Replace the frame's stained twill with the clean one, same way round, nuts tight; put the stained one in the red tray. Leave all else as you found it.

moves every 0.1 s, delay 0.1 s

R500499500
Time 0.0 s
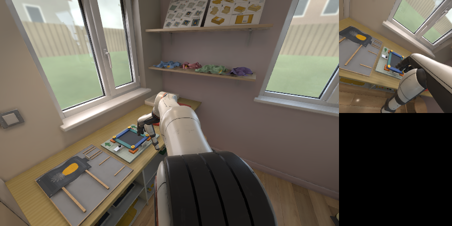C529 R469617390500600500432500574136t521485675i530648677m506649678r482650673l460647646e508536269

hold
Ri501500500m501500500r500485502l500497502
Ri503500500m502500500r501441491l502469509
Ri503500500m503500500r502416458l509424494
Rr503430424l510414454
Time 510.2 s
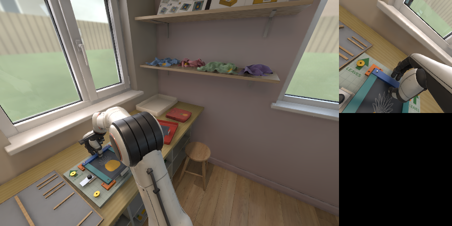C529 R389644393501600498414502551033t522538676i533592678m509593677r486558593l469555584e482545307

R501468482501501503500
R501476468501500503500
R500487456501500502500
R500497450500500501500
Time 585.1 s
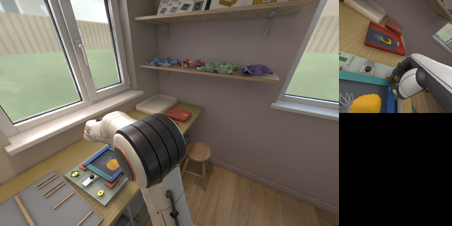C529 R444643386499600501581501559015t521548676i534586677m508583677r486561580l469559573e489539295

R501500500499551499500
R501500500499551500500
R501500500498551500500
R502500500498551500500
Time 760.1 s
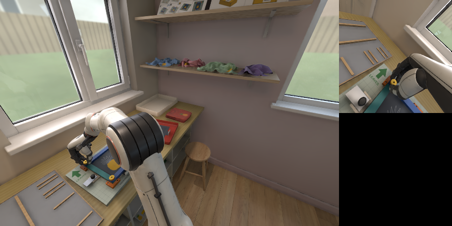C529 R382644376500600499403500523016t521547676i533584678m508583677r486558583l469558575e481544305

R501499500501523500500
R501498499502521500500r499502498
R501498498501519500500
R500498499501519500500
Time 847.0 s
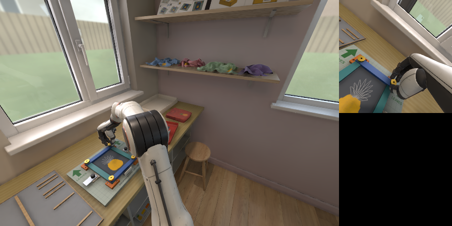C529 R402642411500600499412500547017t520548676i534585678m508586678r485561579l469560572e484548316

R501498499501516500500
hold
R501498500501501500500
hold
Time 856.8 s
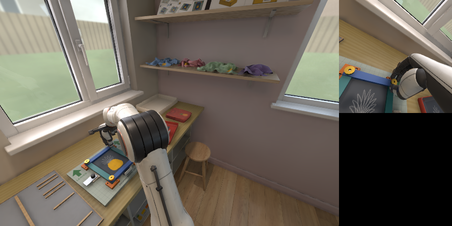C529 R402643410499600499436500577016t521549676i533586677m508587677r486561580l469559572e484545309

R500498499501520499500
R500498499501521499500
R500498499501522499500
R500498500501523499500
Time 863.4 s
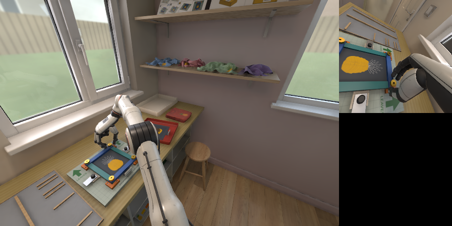C529 R402643410499600500413499450028t521542676i534591678m509590678r486557594l470555585e475572340

Rt500509500i500491500m500495500
Rt500496500
Rt500503499i499500500m500497499r500500499
Rt501511496i499497498m499493497r500500496l500501497
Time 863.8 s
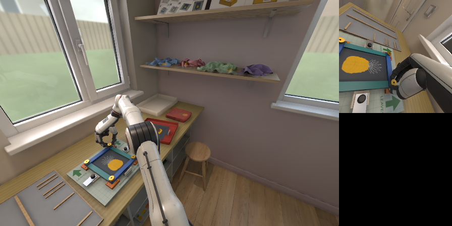C529 R402643410499600500413499450020t521544677i534584678m509586678r486557594l470555585e475572340

R501500500t501515496i499497498m499493497l501501496
Ri499496498r500500496
Rr500500496l501501496
R500499499i499495499r500500496
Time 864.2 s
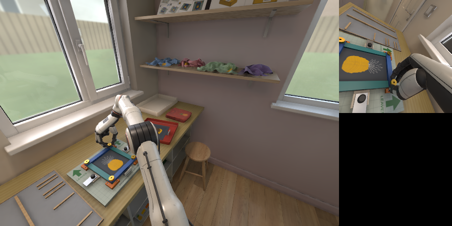C529 R402643411499600500413499450017t522547676i533585677m508584678r486557589l470556580e475572340

Rr500500496l500501497
R500499499500507500500r500501496l500501497
R500499499500522500500
R501499499501532500500r499501496l500501497
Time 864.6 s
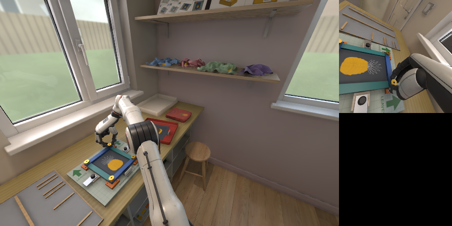C529 R402643410500600499407500464016t521547676i533584678m508584678r486558584l470558576e477567337

R501499499501536500500t501514496i499495498m500493497l500501497
R501499499501538500500t501516496i499494498m500492497r499501497l500501497
R501499499502539500500t501518495i499493498m500491497r500502498
R501498499502535500500
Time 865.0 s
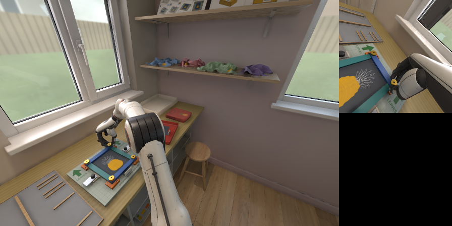C529 R402643411500600499401501512016t521547676i533584677m509584678r486558581l469559573e482556326

R501498499502529500500r500502499
R501499499502526500500t501517495m500490496
R501499499501525500500
R500499499501524500500
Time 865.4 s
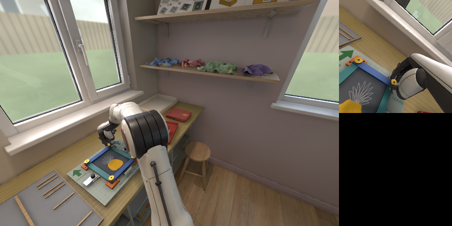C529 R402643411500600499416500554016t521547676i534584678m509585678r486560580l469559572e484548315

R500499498501522499500
R500499498501520499500
R500499499501520499500
R500499499501520499500
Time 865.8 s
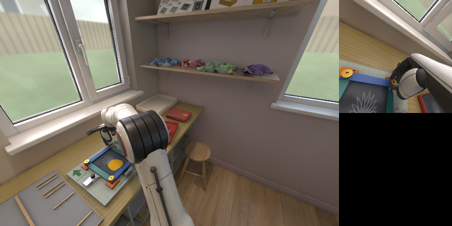C529 R402643411500600500441500581016t521547676i534584678m509585678r486560580l469559572e484545309

R500499499501521499500
R500499499500523499500
R500499499500523499500
R500499499501523499500
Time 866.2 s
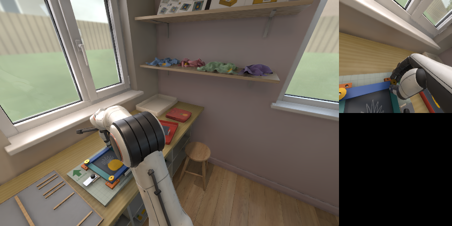C529 R402643411499600499471500596016t521547676i534584678m509585678r486560580l469559572e481545307

R500499499501526499500
R500499500500535499500
R500499500500542499500
R500499500500544498500
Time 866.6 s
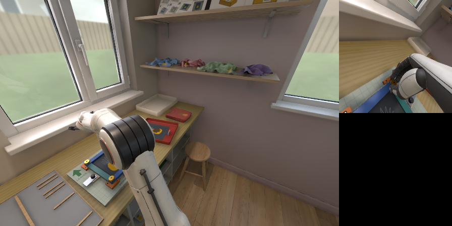C529 R402643411499600500522500598016t521547676i534584678m509584678r486560580l469559572e472550309

R500499500500543498500
R500499500500540498500
R501499500500537498500
R501499500499534499500
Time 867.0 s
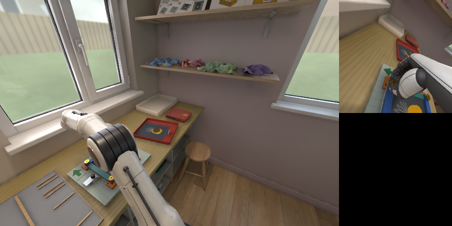C529 R402643411500600501569500572016t521547676i534584678m509585678r486560580l469559572e462559315

R501499499499527499500
R501499499499514499500
hold
R501499499
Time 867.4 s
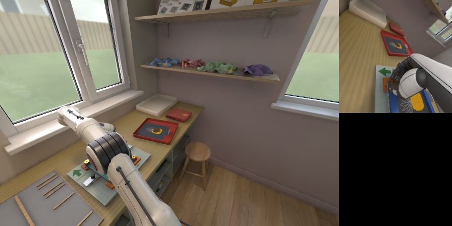C529 R402643411501600500588499547016t521547676i534584678m509585678r486560580l469559572e453572323

R501499499500500500500
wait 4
R502498499
hold
hold
Rt502514496i499494498m499492497
Rt501505499i500498500m500497499
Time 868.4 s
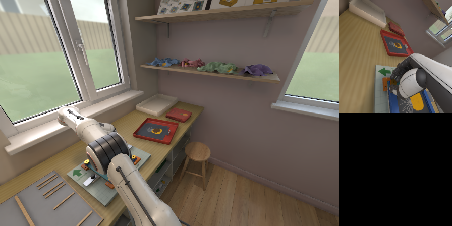C529 R402643411501600500588499547016t521547676i534584678m509584678r486560580l469559572e453573323

Rt500499500i500501500m500501500
Ri500501500
Rt499499500i500502500m500502500
Rt499498500i500502500m500502500
Rt500495500i500505500m500506500r500499501l500499501
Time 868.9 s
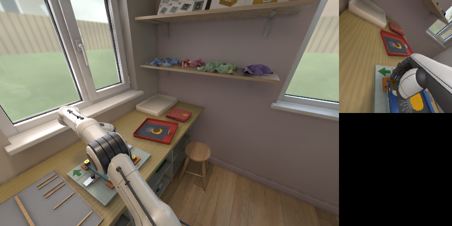C529 R402643411501600500588499547021t521544677i534587678m509587679r486560580l469559572e453572323

Rt500491500i500509500m500509500r500500505l500498505
Rt500494500m500508499r500498505
Rr500498510l501498508
Rl501500505
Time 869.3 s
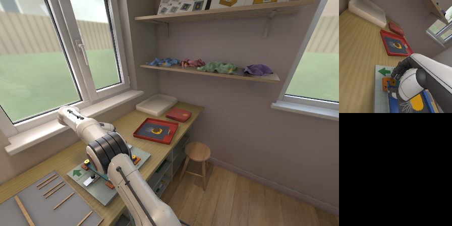C529 R402643411501600500588499547037t521537677i534595678m509595678r486559585l469557577e453572323

Rr500499506l500500504
Rr500500503l500500502
Rr500500502l500500502
Rt500501500r500500502l501500502
R501499500500495500500l501499501
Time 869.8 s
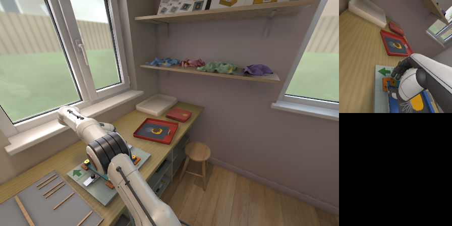C529 R402643411501600500588499547038t521537677i534595678m509596678r486557593l469556583e453573323

R501499500500488500500l501499501
R501498499500477501500
R501498499500468501500
R501498499500463501500
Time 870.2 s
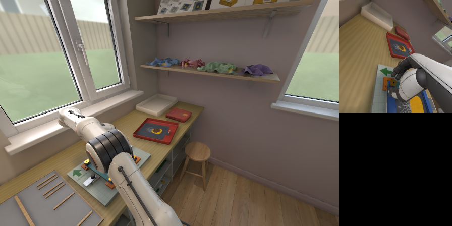C529 R402643411501600499573500568037t521537677i534595678m509596678r486557594l470556584e460562317

R500499499500460501500
R501498499501459501500
R502498499501459502500
R501498499500459502500
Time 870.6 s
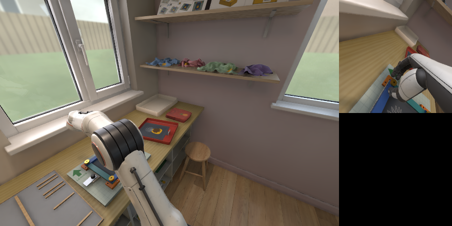C529 R402643411502600499529500596037t521538677i534595678m509596678r486557594l470556584e470552311

R501498500500462502500
R502497500501470502500
R502497500501477502500
R502498500500478501500
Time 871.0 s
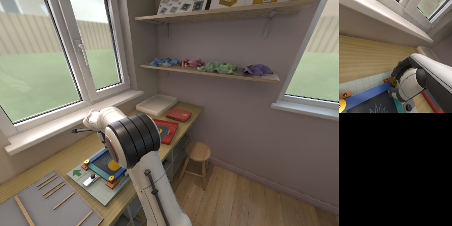C529 R402643410501600500474501597037t521538677i534595678m509596678r486557594l470556584e480546307

R502499501500478501500
R502499501500479501500
R502499500500480501500
R501499500500480501500
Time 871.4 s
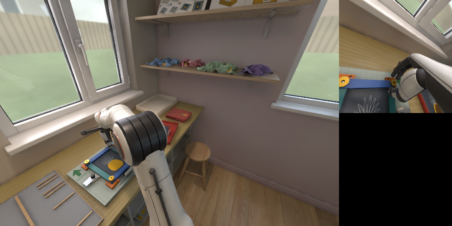C529 R402643410501600500444501583037t521538677i534595678m509596678r486557594l470556584e483545308

R501499501500480501500
R501499501499480501500
R501499500499477501500
R501499500499475501500
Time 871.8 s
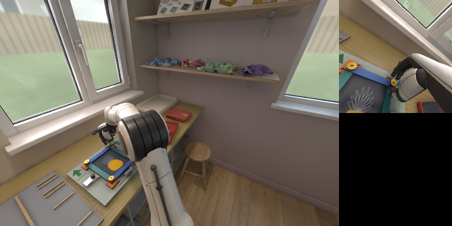C529 R402643411501600501419501558037t521538677i534595678m509596678r486557594l470556584e484547313

R501499500499474502500
R501499500499472501500
R501499500499467501500
R501499500499462501500
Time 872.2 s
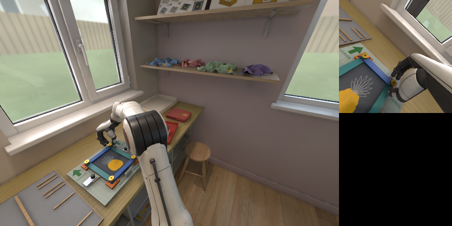C529 R402643411501600501402500520037t521538677i534595678m509596678r486557594l470556584e483553323

R501500500499461500500
R500500500498463500500
R501500500498465500500
R501500500498476500500
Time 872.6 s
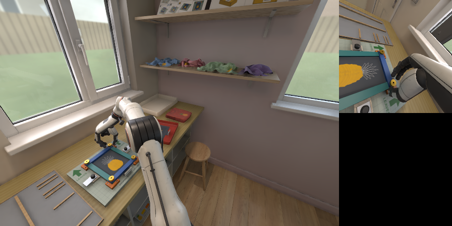C529 R402642411500600502405500469037t521538677i534595678m509596678r486557594l470556584e478564334

R501500499
hold
hold
hold
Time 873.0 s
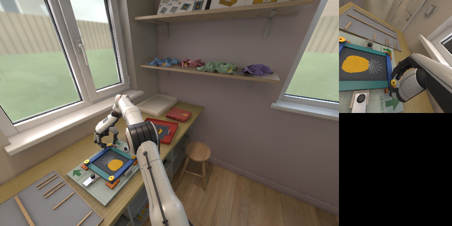C529 R402643410499600500413500450037t521538677i534595678m509596678r486557594l470556584e475572340

R500499499500500500500
R500499499t500505500i500495500m500496500
Rt500510500i500490500m500490500
R501500500t500512500i500488500m500488500
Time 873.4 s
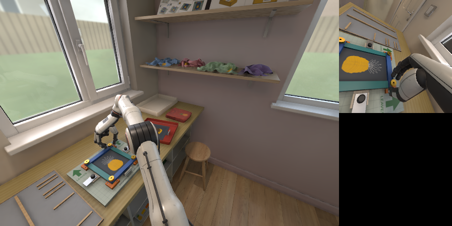C529 R402643410500600500413500450032t521540677i534593678m509594678r486557594l470556584e475572340

Rt500501500i499499500m499500500
Rt501505498i499499499m499500499r500500498l500500499
Rt501511496i499496498m499498498r500500496l501500496
Rt502517494i499492497m500493497r500500496
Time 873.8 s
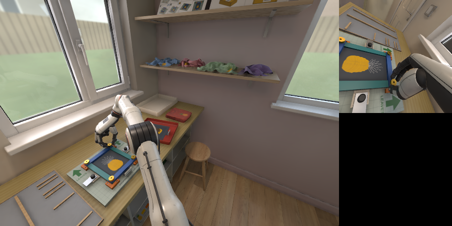C529 R402643411500600500413500450020t521546676i533587678m508589677r486557593l470556584e475572340

Rr500500496l501501496
Rt501515496i498492498m500494498r500500496l501501496
Rt501515496r500500496
Rr500501496l500501497
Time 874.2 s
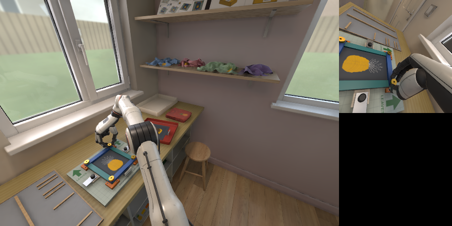C529 R402643411500600500413500450016t521548676i533586678m509586676r486557587l470557578e475572340

Rm500495498r499501496l500501497
R500498499500505500500r499501496l500501497
R500498499500519500500
R501498498500530500500r500501497l500501498
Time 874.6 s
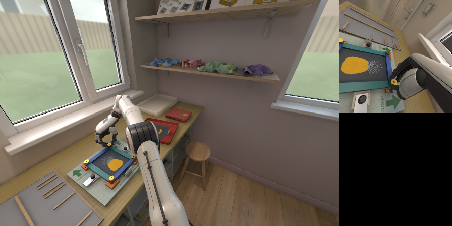C529 R402643411500600499408500461016t521548676i533586678m509586676r486558582l470558574e477568337

R501498498501535500500
R500498499501538500500
R500498499502540500500t503515495r499502499l500501499
R501498499502536501500
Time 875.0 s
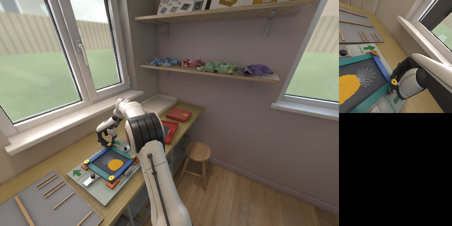C529 R402643411501600499401501517016t521548676i533585678m509586676r486559580l469559573e482553323

R501498499502530501500
R501498499502526500500r500502499
R501498499502525499500
R500498499501524499500
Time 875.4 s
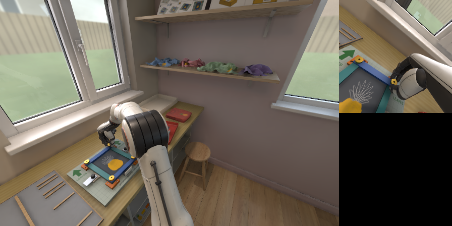C529 R402643410500600499414500552016t521549676i533586678m509586677r486561580l469560572e484548315

R500498499501522500500
R500498500502521500500
R500498499501521499500
R500498499501521499500
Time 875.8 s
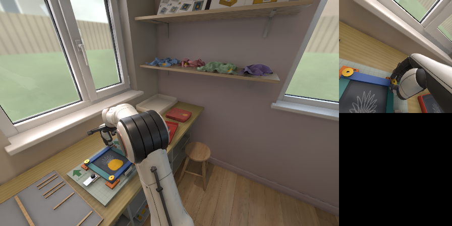C529 R402643410499600499437500578016t521549676i533586678m509586677r486561579l469560572e484545310

R500498499501521499500
R500498499501522499500
R500498500501523499500
R500498500500523499500
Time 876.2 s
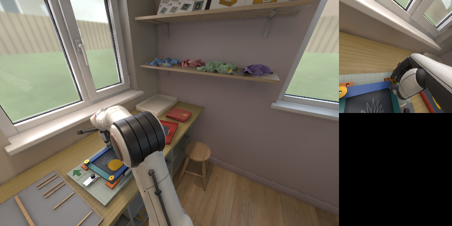C529 R402643410499600500470500595016t521548676i533586678m509586677r486561579l469560572e481545307

R501498500500525499500
R501498500501533498500
R500498500501541498500
R500498501501544499500
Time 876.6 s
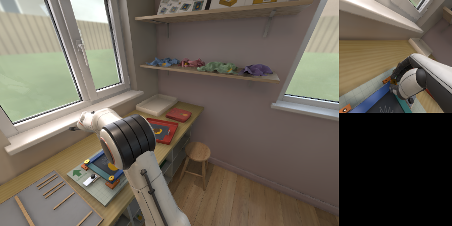C529 R402643410499600500510500600016t521549676i533586678m509586677r486561579l469560572e476547308

R501498501500543499500
R501498500500541498500
R501498500499539498500
R501499500499536499500
